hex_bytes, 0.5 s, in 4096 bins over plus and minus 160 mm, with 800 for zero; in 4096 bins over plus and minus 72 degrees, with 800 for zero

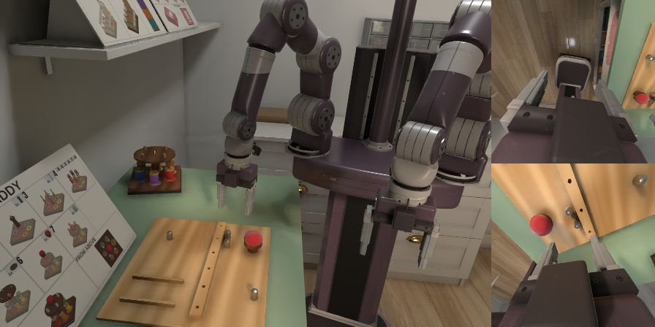R -7 489 825, -2 100 1, -93 -2 36, 66. L 298 422 558, 0 100 0, -93 0 36, 94. Base. Camera 1377, 2 41 91, 100 -4 0

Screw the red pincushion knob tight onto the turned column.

9705348F38097FF72C4D08017FC801800800800000800800800
